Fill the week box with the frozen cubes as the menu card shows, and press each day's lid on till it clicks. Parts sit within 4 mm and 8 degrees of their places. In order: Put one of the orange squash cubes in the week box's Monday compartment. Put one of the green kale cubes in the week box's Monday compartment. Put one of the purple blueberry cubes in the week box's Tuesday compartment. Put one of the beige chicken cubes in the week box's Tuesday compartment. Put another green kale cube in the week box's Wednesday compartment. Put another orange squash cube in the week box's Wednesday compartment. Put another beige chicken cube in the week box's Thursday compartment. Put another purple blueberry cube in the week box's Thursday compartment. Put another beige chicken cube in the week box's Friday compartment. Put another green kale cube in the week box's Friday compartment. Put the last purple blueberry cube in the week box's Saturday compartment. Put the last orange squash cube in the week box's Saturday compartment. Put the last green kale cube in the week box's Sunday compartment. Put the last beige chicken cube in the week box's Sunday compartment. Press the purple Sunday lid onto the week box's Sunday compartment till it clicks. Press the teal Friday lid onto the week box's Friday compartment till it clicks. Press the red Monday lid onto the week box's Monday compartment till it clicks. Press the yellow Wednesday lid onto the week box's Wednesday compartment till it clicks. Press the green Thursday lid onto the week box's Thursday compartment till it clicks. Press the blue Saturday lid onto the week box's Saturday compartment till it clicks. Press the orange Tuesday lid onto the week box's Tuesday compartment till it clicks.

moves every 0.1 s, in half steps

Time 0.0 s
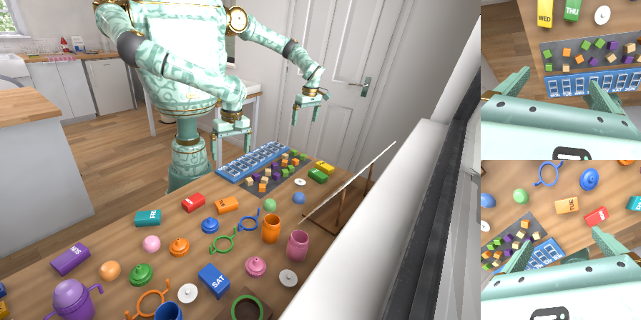C531 R496600423500600500412500452110e428519427 L577599501500600500412500452110e563527570

hold
B498501505
B493503518
B486506534
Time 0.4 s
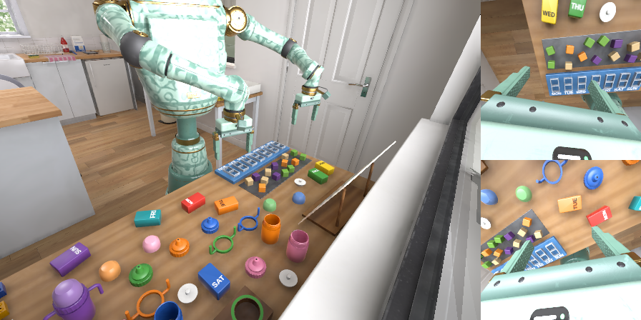C531 R499600427500600501414500449110e430519429 L577599507500600501414500449110e562527574

R500496507 B479508549
B474510560
L497498505 B472511566
B472511567
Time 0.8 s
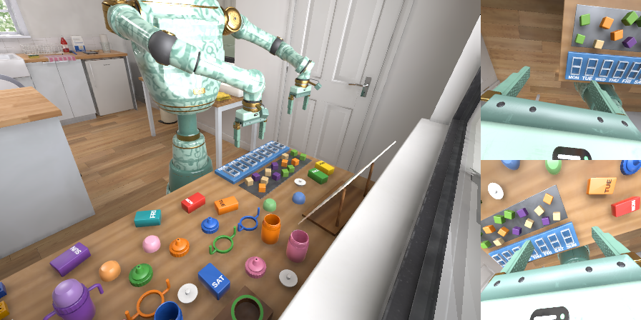C531 R514599453500600500425500434110e445519440 L576599546500600500424500435110e550527606

L498498499 B473510563
B477508555
B483506542
B490504526
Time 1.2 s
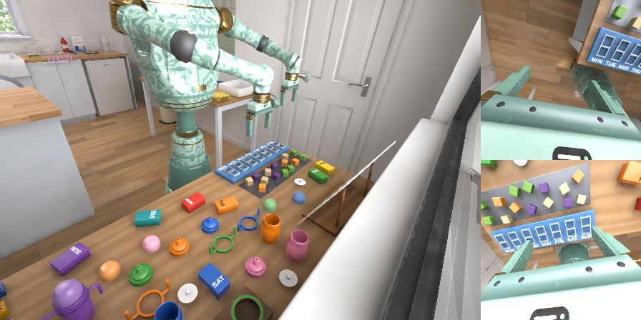C531 R523599475500600500435500424110e457519453 L570598577500600500435500424110e534527634

hold
hold
hold
hold
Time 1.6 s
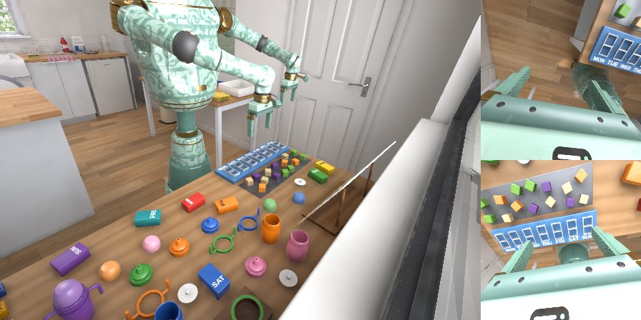C531 R523600475500600500436500423110e459519454 L570599577500600500436500424110e532527637

hold
hold
hold
hold
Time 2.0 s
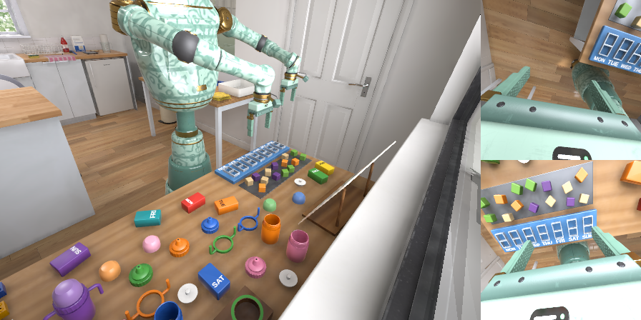C531 R523599475500600500436500423110e459519454 L570599577500600500436500423110e532527637

hold
hold
hold
L497502493499500502500
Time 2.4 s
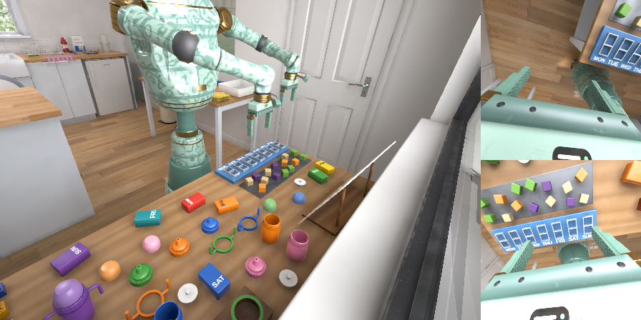C531 R523599475500600500436500423110e459519454 L570599577499600500436500423110e532527637

L493510481498500503500e504508489
L490518466496500507500e512512477
L487522448493500508500e515518467
L483524431492502509500e518524455
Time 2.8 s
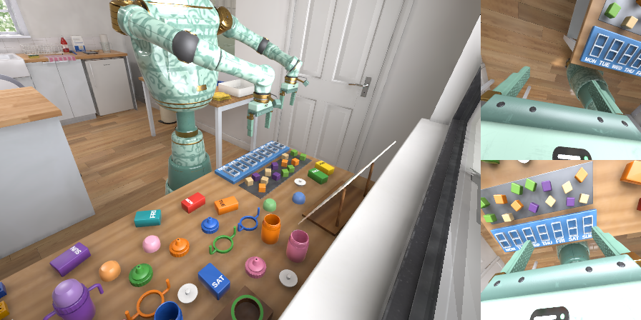C531 R523600475500600500436500423110e459519454 L568603568494600496436494424110e534530632

L480524418492504509500e523522442
L480522406494506510500e530514431
L483514401496508507500e533506422
L488504399498510503500e533496417
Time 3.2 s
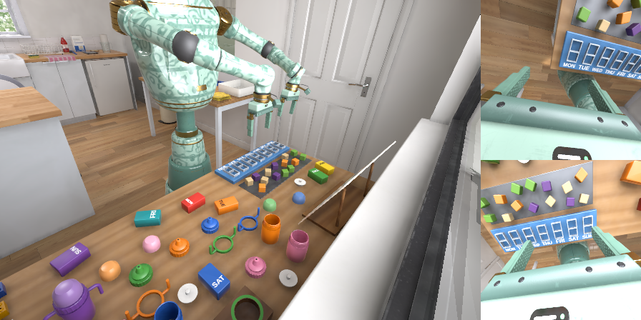C531 R523599475500600500436500423110e459519454 L564607548488599493432487428110e540534618

L496496406501512498500e533484415
L505488414501512494500e532474416
L512482426503510490500e528464423
L520476440504510489500e522458432
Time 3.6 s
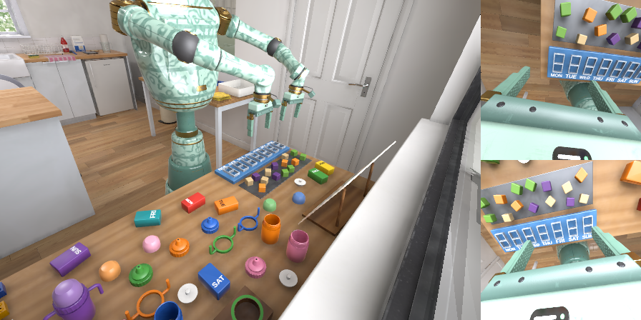C531 R523600475500600500436500423110e459519454 L566604530492600497426492433110e547529599

L523474453506508487500e516462442
L523476465504506489500e511468455
L518482478503504490500e507476469
L509488489e503486483
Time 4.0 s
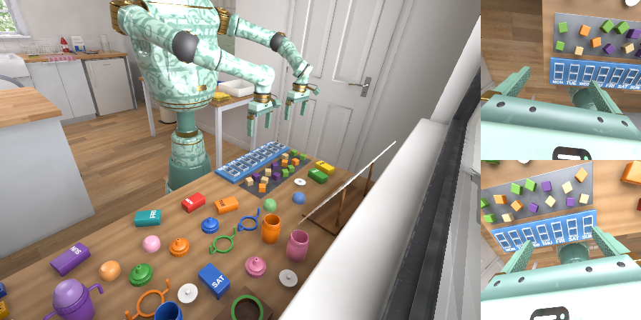C531 R523599475500600500436500423110e459519454 L571600523500600500423500436110e550521589

L502494497
L500498500
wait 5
L499498502
hold
hold
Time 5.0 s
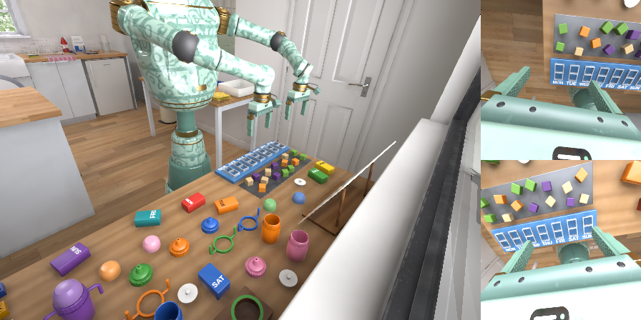C531 R523599475500600500436500423110e459519455 L571600523500600500423500436110e550521589

hold
R500504500e503500499 L497504501e499510502
R500518500e505506499 L497518501e498530503
R499534502e508518498 L499536502e498552503
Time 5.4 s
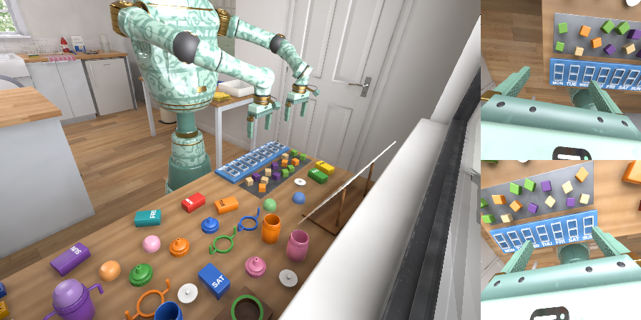C531 R523603475500600500436500423110e459520455 L571602523500600500423500436110e550524589

R499546502e508528498 L500548500e498562503
R500554500e509536501 L500554500e496566502
R500548500e507534500 L500546500e499560502
R498540499e505532496 L500540500e501554503
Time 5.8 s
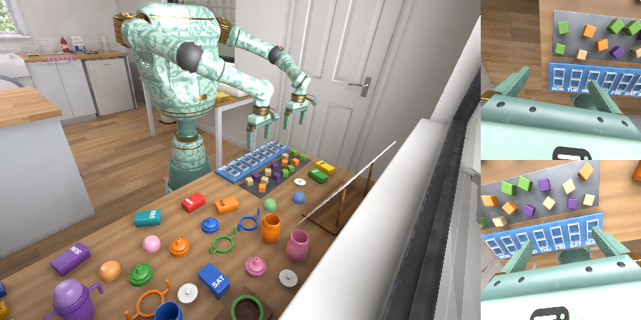C531 R523613475500600500436500423110e461527455 L571613523500600500423500436110e549537590

R498536499e506530494 L500538500e501550503
R500530500e506524494 L500532500e502546504
R500518500e505514491 L498518499e503538507
Re503502495 L497504501e501520505
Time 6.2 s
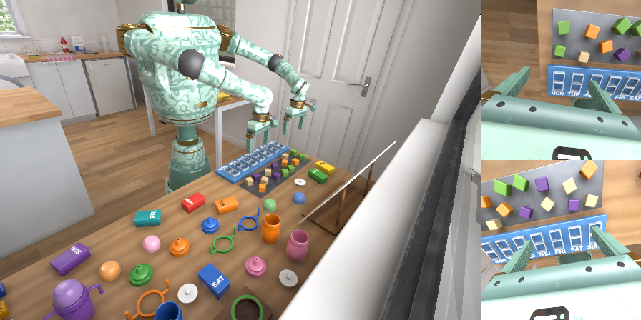C531 R523619475500600500436500423110e462532453 L571619523500600500423500436110e550547591

hold
hold
hold
R499500502
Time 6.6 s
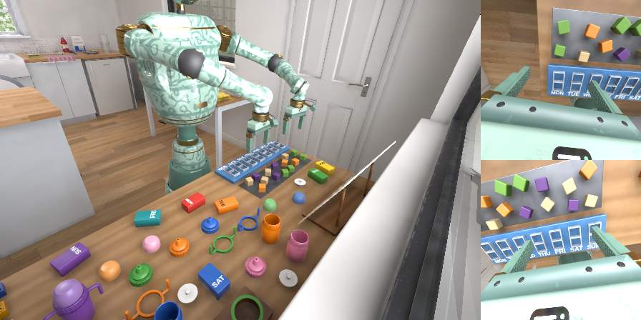C531 R523619475500600500436500423110e462531453 L571619523500600500423500436110e550548591

L500500500
L500498500
R500498500e500502496 Le502504501
Re499502495
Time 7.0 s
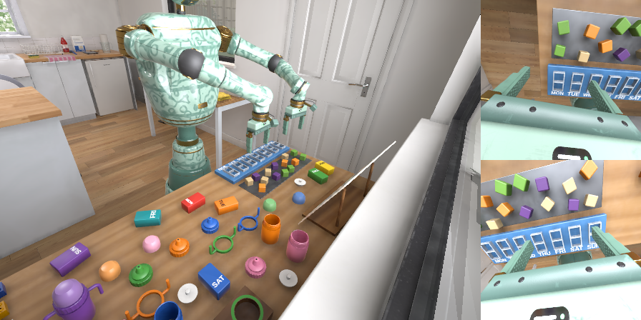C531 R523619475500600500436500423110e462531453 L571619523500600500423500436110e550548591

Re500504493 Le504508505
Re501504491 Le504508505
R497498501e499506490 L497498501e507512504
Re499506490 Le507512504
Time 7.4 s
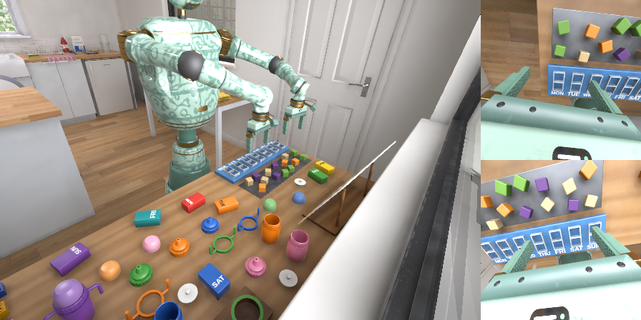C531 R523619475500600500436500423110e462532451 L571619523500600500423500436110e551550592

R499498502e502506489 Le509514505
Re502508489 Le509516505
Re500510488 Le509516505
Re501510487 L500496500e509516505
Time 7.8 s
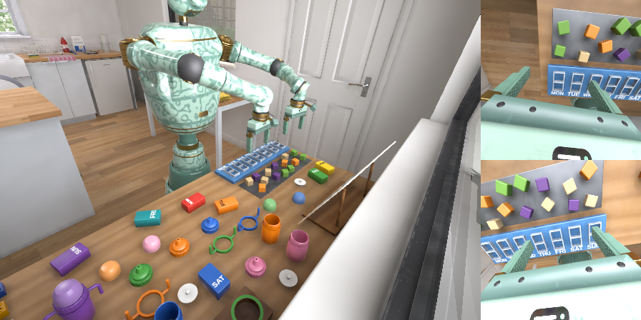C531 R523618475500600500436500423110e462534449 L571619523500600500423500436110e553553593

Re501512487 Le511520504
Re501512487 Le511522504
Re501512487 Le511522504
Re499512486 Le511522504
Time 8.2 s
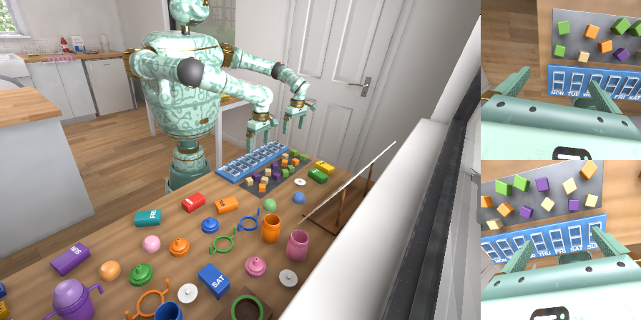C531 R523619475500600500436500423110e463537446 L571619523500600500423500436110e555558594

Re501514487 Le512522503
Re501514487 Le512522503
R499498502e501516487 Le512522503
Re501516487 Le512522503
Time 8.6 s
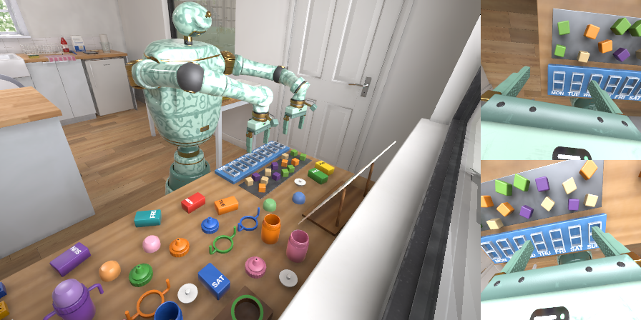C531 R523619475500600500436500423110e463540442 L571619523500600500423500436110e558563595

Re501516487 L497498501e512524500
Re500516488 Le512524500
Re502516489 Le512522500
Re502516489 Le512520500
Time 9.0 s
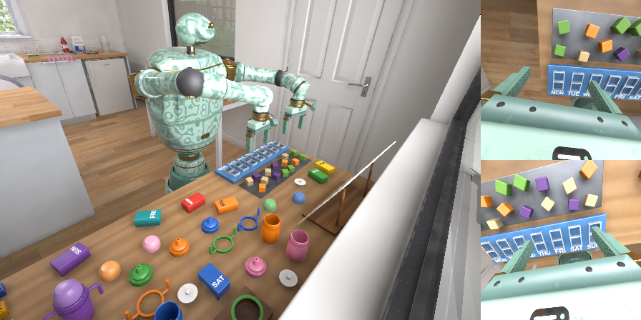C531 R523618475500600500436500423110e463543440 L571618523500600500423500436110e560568595

Re502516489 Le512520500
Re502518489 Le513522498
Re502520489 L499500502e513524498
Re502520489 Le513522498
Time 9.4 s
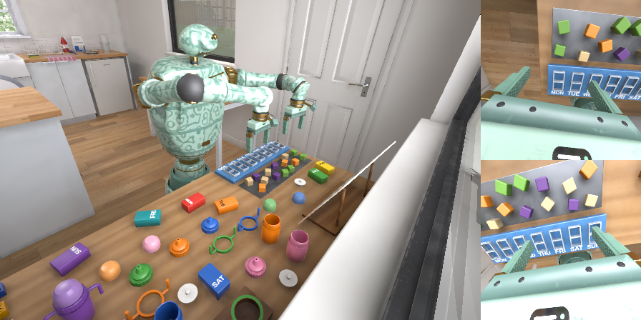C531 R523618475500600500436500423110e463547437 L571618523500600500423500436110e563573595

Re502520489 Le512522496
Re502518489 L498500499e512522496
R499500502e503518490 Le512522496
Re502518492 Le509518496
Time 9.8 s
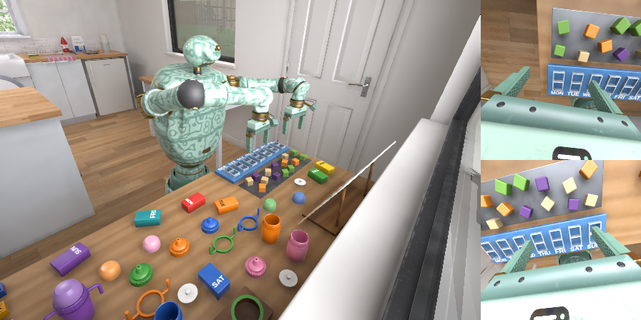C531 R523619475500600500436500423110e464551435 L571619523500600500423500436110e566577594

Re502516492 L499500502e508516498
Re501512494 Le507514497
R497502501e501514494 Le507514497
Re500510496 L500500500e507510497
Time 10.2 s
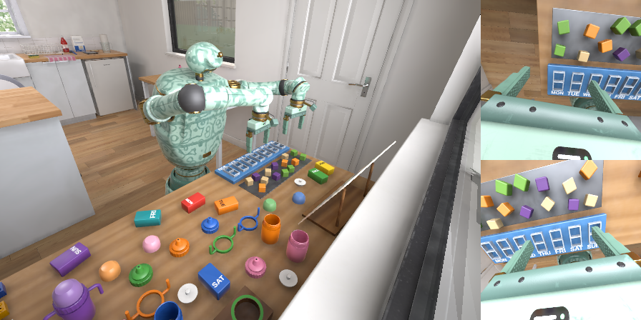C531 R523619475500600500436500423110e464554434 L571619523500600500423500436110e567580594

Le505510499
R500500500 L500502500
Re502508497 Le504506498
R499502502
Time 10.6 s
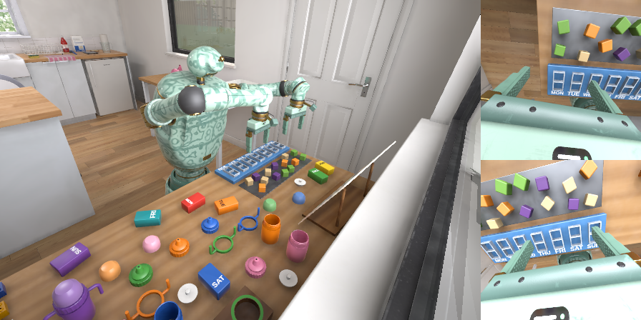C531 R523619475500600500436500423110e465556433 L571619523500600500423500436110e568582594

hold
hold
hold
hold
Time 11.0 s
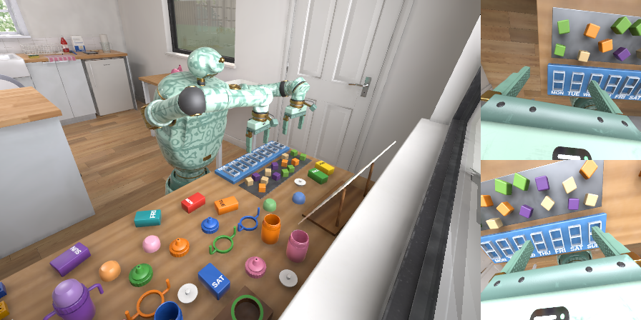C531 R523619475500600500436500423110e465556433 L571619523500600500423500436110e568582594

hold
hold
R477498479500504500500 L501512479501502498460
R454496456500512500500 L503526453501504498460
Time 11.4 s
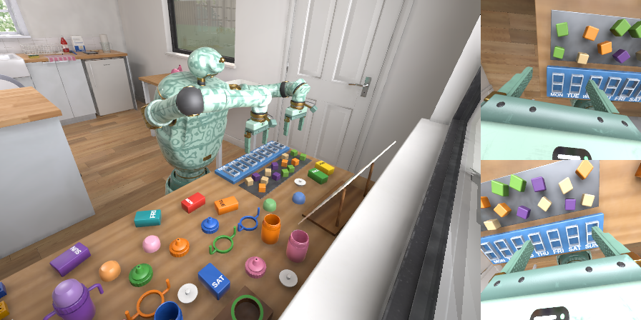C531 R520618472500600500434500425110e463556431 L572621520500600500422500437086e569583592

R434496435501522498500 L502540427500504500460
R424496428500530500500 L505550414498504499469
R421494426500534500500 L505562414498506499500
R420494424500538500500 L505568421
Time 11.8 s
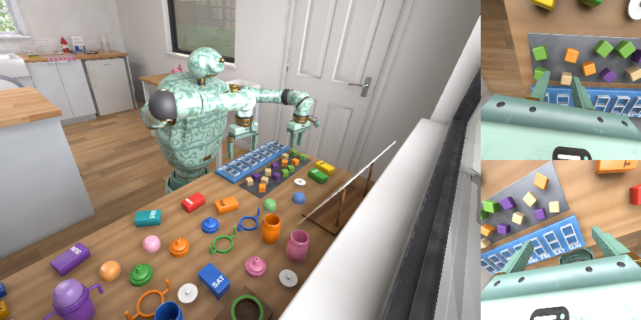C531 R507618459501600500421501439110e446556419 L573631505500600501420500440041e571589576

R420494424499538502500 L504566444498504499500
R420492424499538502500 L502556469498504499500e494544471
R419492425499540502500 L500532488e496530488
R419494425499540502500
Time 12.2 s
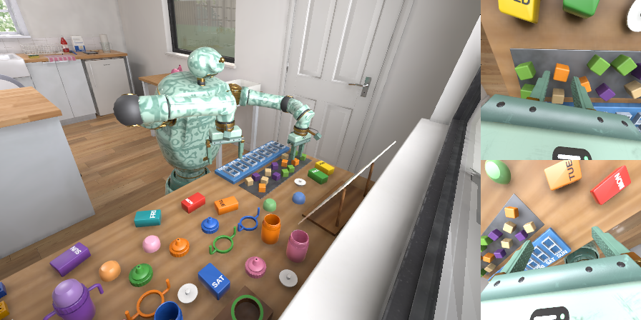C531 R490616442501600500407501464110e424558412 L574642497500600500419500441041e570597568

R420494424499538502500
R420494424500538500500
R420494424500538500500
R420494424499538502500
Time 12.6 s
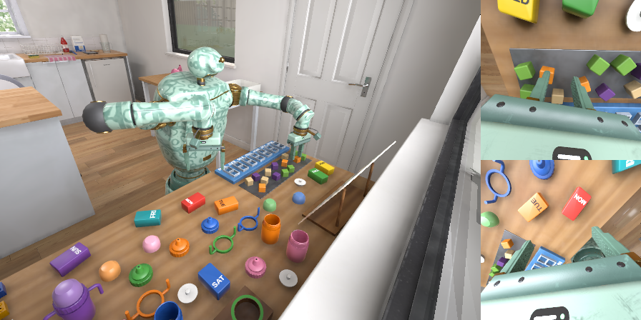C531 R471615423501600500400501495110e401563410 L573642497500600500419500441041e570597569

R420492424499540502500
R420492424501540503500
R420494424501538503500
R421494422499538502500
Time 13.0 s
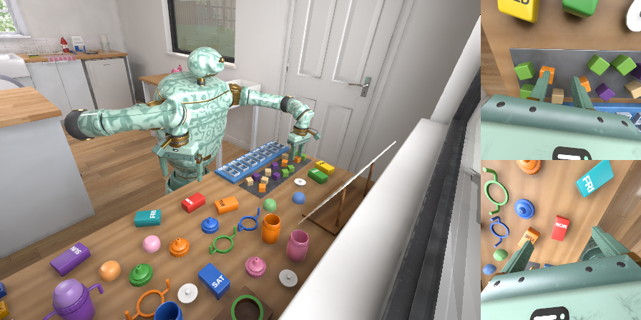C531 R454614406501600501403500524110e385571413 L573642497500600500419500441041e570597569

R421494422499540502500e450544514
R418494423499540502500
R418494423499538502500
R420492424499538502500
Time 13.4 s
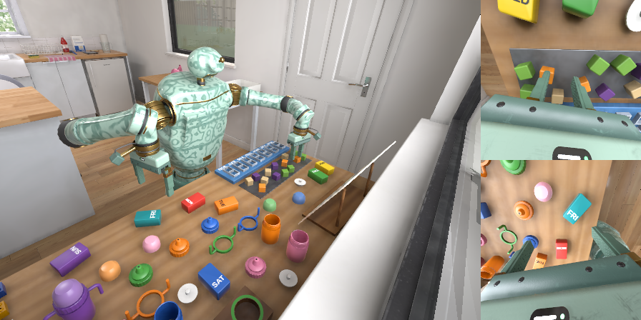C531 R438613390501600501414500551110e375580416 L573642497500600500419500441041e570597569

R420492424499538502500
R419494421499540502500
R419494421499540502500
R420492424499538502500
